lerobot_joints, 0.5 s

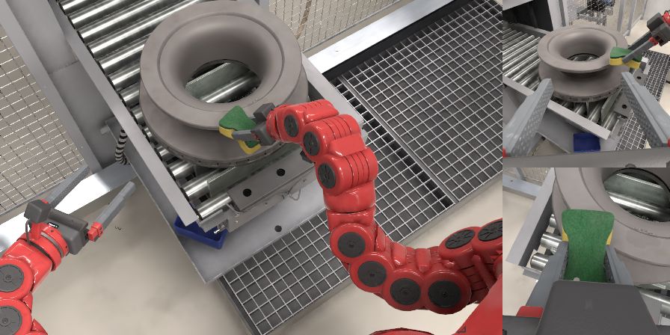R joints -5 10 -26 29 -45 -33 -26, 677 -10 952, 63 18 -76, 25 -97 -2, 40. L joints 86 18 -31 13 44 -37 115, 641 290 1097, 50 -80 -32, -84 -55 5, 80. Torso joints 839. Camera 178 289 1868, 40 -25 -88, -55 -83 -1
{"right_j1.pos": -4.6, "right_j2.pos": 10.0, "right_j3.pos": -26.3, "right_j4.pos": 28.8, "right_j5.pos": -44.8, "right_j6.pos": -32.6, "right_j7.pos": -26.0, "right_grip.pos": 49, "left_j1.pos": 85.7, "left_j2.pos": 18.1, "left_j3.pos": -30.7, "left_j4.pos": 12.6, "left_j5.pos": 44.0, "left_j6.pos": -37.0, "left_j7.pos": 115.3, "left_grip.pos": 100, "t1.pos": 838.8}

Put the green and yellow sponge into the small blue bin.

{"right_j1.pos": 15.1, "right_j2.pos": 15.0, "right_j3.pos": -24.4, "right_j4.pos": 18.9, "right_j5.pos": -35.7, "right_j6.pos": -28.0, "right_j7.pos": -5.8, "right_grip.pos": 47, "left_j1.pos": 85.8, "left_j2.pos": 18.2, "left_j3.pos": -30.7, "left_j4.pos": 12.6, "left_j5.pos": 44.2, "left_j6.pos": -37.0, "left_j7.pos": 115.2, "left_grip.pos": 100, "t1.pos": 838.8}
